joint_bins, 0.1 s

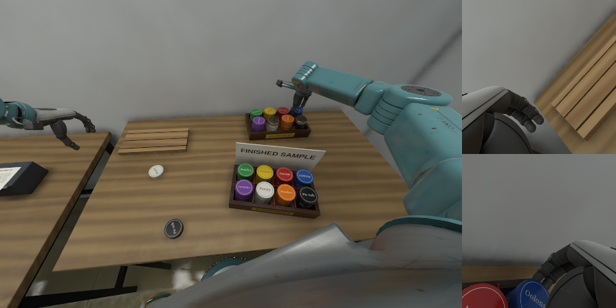R joints 83 52 -84 62 47 -71 80, 612 -528 81, 1 -2 -100, 49 -87 2, 48, tips 15 14 124, 21 77 125, 4 77 125. L joints 94 46 -90 66 91 -50 -4, 658 316 143, 0 0 -100, -92 38 0, 65, tips 15 -7 125, 22 -87 125, 4 -86 125. Torso joints 306. Base. Head -20 51. Camera 140 -26 515, 58 -21 -78, -35 -94 0

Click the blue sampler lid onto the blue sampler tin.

128 128 128 128 128 128 128 133 128 127 128 127 130 128 128 129 128 128 128 128 128 128 128 128 172 128 128 128 128 128 128 128 128 128 128 128 128 128 128 128
